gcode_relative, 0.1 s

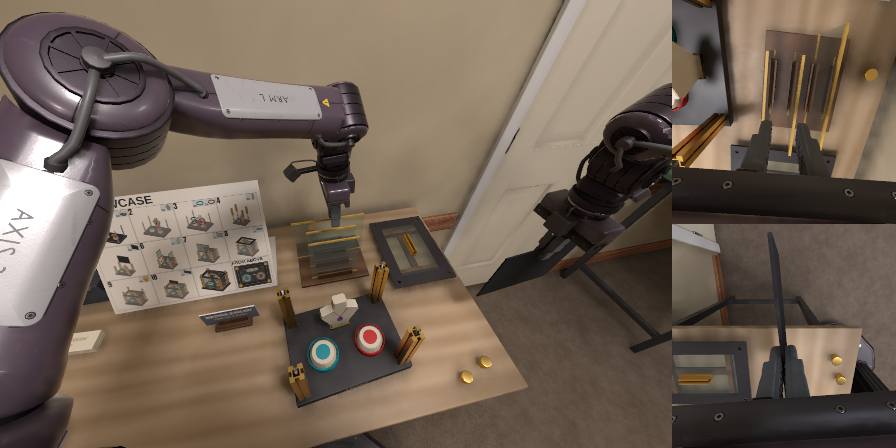R 478 -410 227, 0 0 -100, -94 -34 0, 2. L 574 29 212, -4 -1 -100, 96 27 -4, 24. Base. Head 3 46. Camera 137 1 641, 69 4 -72, 5 -100 0

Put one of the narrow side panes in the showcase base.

T1 G91 G1 X0.0 Y0.0 Z0.0 A0.0 B0.0 C0.0 S0.0
T2 G91 G1 X1.0 Y1.7 Z-4.4
